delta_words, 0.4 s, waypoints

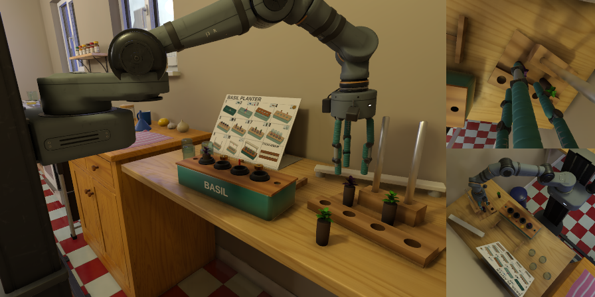R 330 247 646, 7 100 1, 95 -7 29, 56. Base. Camera 370, -1 28 96, 100 2 0

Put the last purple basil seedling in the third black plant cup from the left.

R right 8 down 50 near 1 tipright 1 B500500500
